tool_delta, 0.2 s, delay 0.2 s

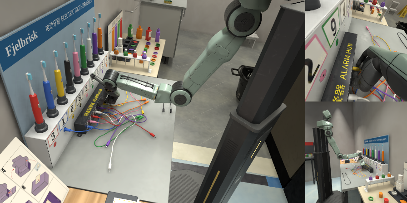R -197 818 1008, -39 91 -13, 37 28 89, 12, tips 22 35 129, 23 79 130, 8 52 89, -13 49 78. Base. Camera 844, 7 60 80, 99 -11 0

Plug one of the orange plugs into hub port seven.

R491499475500500500501t500499500i500500500m500500500r500499501 B500500500
